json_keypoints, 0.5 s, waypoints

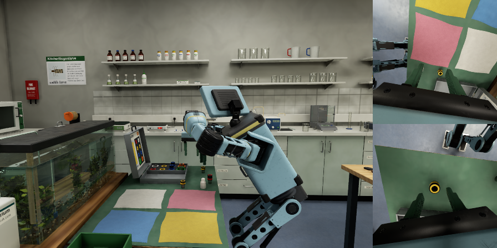R 345 -229 84, 0 1 -100, -36 93 1, 56. L 400 199 254, 1 -1 -100, 100 -1 1, 55. Base. Camera 313 1511 579, 9 -99 -12, -100 -9 -1
{"right": {"points": [345.1, -229.8, 204.1, 358.8, -264.3, 83.8, 331.2, -193.3, 84.4]}, "left": {"points": [398.6, 200.0, 374.4, 437.3, 199.2, 254.7, 362.0, 199.6, 254.1]}, "base": [0.0, 0.0, 0.000]}

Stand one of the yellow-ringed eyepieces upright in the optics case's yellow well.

{"right": {"points": [344.4, -228.8, 162.7, 358.2, -262.0, 42.5, 331.7, -193.9, 42.8]}, "left": {"points": [398.4, 199.9, 374.4, 437.1, 199.0, 254.8, 361.8, 199.5, 254.1]}, "base": [0.0, -0.1, 0.000]}
